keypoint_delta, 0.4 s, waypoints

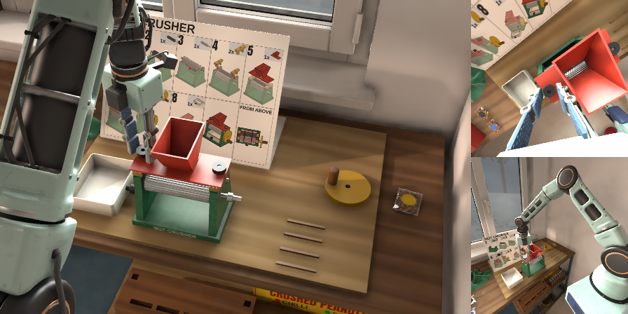R -180 768 816, 0 100 -1, 82 -1 -58, 35. Base. Camera 948, 0 70 72, 100 0 0

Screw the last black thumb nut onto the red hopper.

R500500499495499472506500532 B500500500
